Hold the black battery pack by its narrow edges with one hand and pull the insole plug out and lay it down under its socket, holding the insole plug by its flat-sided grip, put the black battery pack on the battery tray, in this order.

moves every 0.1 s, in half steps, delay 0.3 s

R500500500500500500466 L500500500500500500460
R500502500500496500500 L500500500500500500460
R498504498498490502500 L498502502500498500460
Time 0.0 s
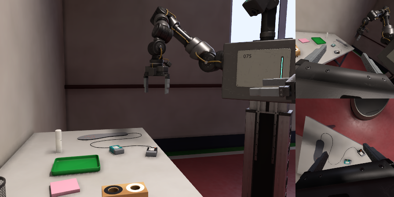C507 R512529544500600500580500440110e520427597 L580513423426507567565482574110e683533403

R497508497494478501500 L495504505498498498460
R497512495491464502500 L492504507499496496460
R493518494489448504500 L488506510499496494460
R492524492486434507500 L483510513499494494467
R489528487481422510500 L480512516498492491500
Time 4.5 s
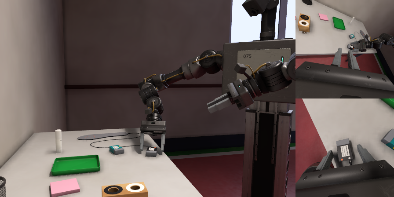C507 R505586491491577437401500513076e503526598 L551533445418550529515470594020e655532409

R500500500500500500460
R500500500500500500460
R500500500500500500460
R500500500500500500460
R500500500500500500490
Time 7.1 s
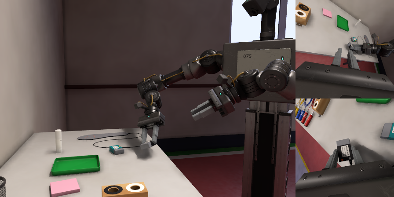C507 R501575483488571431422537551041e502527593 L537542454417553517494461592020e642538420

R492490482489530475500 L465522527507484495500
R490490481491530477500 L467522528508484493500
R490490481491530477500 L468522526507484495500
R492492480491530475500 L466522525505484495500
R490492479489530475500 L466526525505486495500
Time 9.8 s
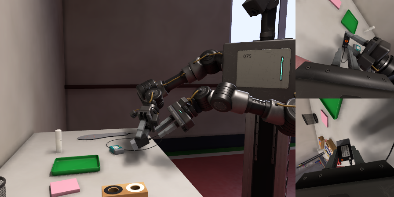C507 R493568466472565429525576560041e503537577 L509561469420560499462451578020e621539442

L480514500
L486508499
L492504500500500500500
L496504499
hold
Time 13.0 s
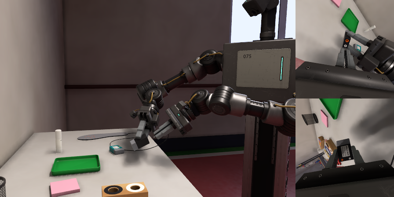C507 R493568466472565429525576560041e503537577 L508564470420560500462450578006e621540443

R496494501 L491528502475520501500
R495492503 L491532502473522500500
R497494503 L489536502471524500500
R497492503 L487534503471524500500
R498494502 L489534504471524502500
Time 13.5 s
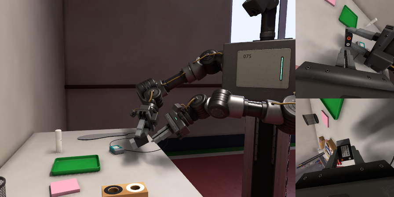C507 R492567467472565429525576560041e502536577 L506570471420560501475465590006e620537441

R498494502 L489534502473524502500
R498494502 L491534502473524500500
R498492502 L491534502475522501500
R498494502 L491530502479516502500
R498496502 L493528503485512501500
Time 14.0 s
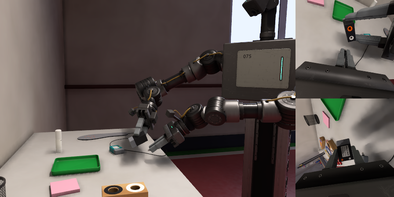C507 R491566467472565429525576560041e502535578 L503579471420560503495489599006e617533442

L498522502492506500500
L500518500
L502512500
L502508500
hold
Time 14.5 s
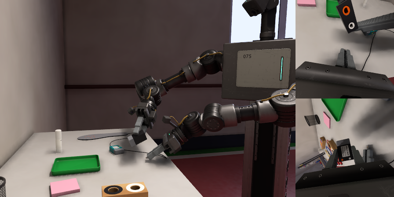C507 R491565468472565429525576560041e501534578 L501585471420560503504501600006e615533444

hold
hold
L500500500500500500520
hold
hold
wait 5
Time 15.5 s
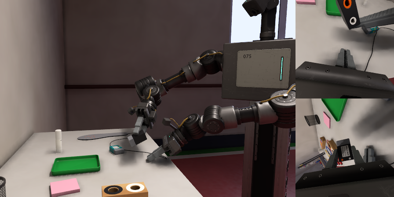C507 R491565468472565429525576560041e501534578 L501587472420560503504500600006e615533445

hold
hold
hold
hold
hold
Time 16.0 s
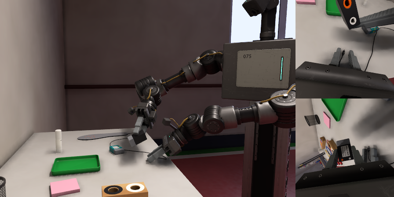C507 R491565468472565429525576560041e501534578 L501587472420560503504500600026e615533445

hold
hold
hold
hold
hold
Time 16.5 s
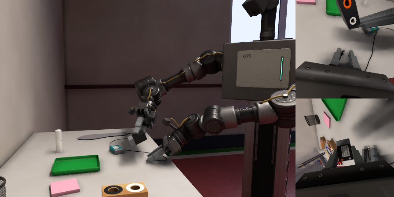C507 R491565468472565429525576560041e501534578 L501587472420560503504500600026e615533445

hold
hold
hold
hold
hold
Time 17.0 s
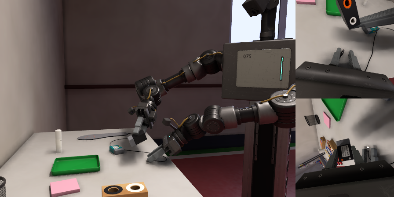C507 R491565468472565429525576560041e501534578 L501587472420560503504500600026e615533445

hold
hold
hold
hold
hold
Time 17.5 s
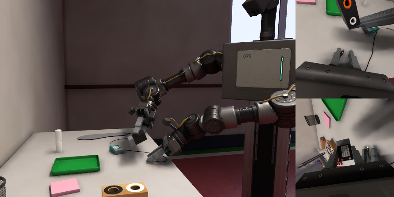C507 R491565468472565429525576560041e501534578 L501587472420560503504500600026e615533445

hold
hold
hold
R494500499503500503500 L504494501
R486502497507498506500 L508486500
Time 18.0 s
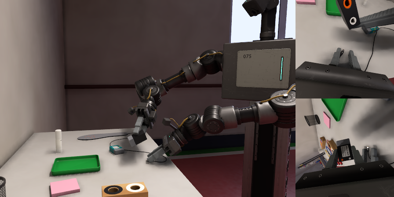C507 R491565468472565429525576560041e501534578 L501587472420560503504500600026e615533445

R471506493514496509500 L517472498e513500478
R457510492524492513500 L525462497
R445510490529492519500 L532454495
R439510488530490521500 L539448490
R439512488532490521500 L547448484
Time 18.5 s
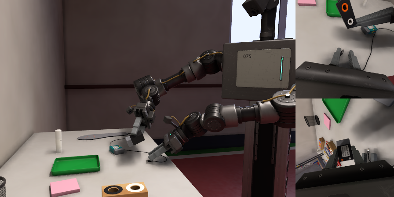C507 R486566467470568433520573565041e500532573 L504583471420560503504500600026e618533441

R437510490532490523500 L554448477
R435510488532492523500 L555454473
R435510488532492523500 L551460474
R435510488532492521500 L537474482
R435510490532490521500 L523482487
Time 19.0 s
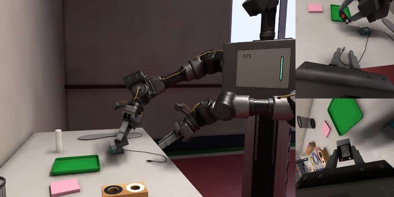C507 R473569464463577448503557582041e497528561 L513571469420560503504501600026e624531431

R435510490532490521500 L512492494
R437510490532490523500
R437508488532490523500
R437510488530490523500
R443516489526492520500
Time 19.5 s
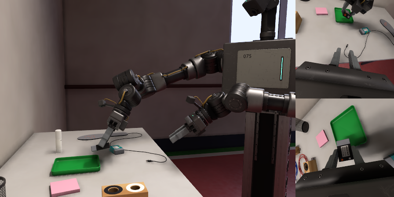C507 R454572461451581468486528595041e497520543 L522565464420560503504500600026e630529424

R453526492521494517500
R470538495514496511500
R484544497508498508500
R494544499
R500534498
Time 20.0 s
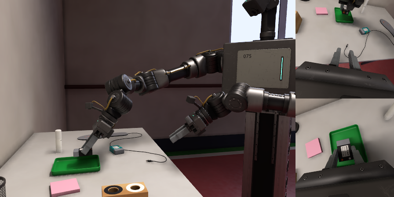C507 R440577458440578483476503597041e500517531 L522565464420560503504500600026e630529424

R502520500
R502510500
hold
hold
R500500500500500500527
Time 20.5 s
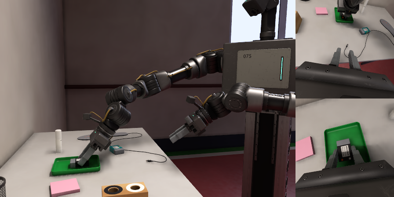C507 R439585458438577484475500597041e502520530 L522565464420560503504500600026e630529424

hold
hold
hold
hold
hold
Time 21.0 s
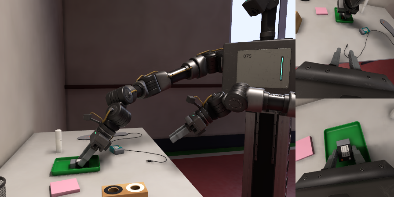C507 R439585458438577484475500597059e502520530 L522565464420560503504500600026e630529424

R502498500
R506488501
R513474505
R525448508
R535426510500500502500
R539414509
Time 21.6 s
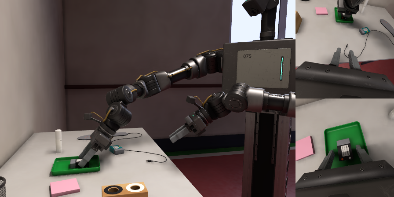C507 R440583458438577484475500597068e501520531 L522565464420560503504500600026e630529424

R537414510499500504500
R527434506499500504500
R516456503
R508480502
hold
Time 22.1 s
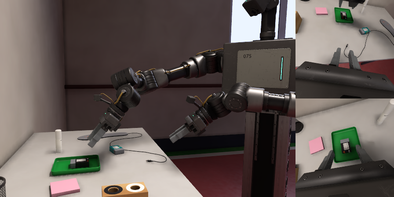C507 R448566460436575483475500597068e498516535 L522565464420560503504500600026e630529424

hold
hold
hold
hold
hold
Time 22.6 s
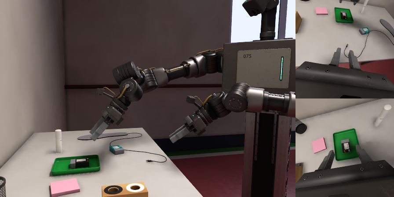C507 R450562461436575483475500597068e498514534 L522565464420560503504500600026e630529424

R500498500
hold
hold
hold
hold
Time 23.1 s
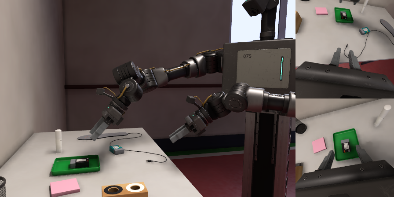C507 R450562461436575483475500597068e498514534 L522565464420560503504500600026e630529424

done
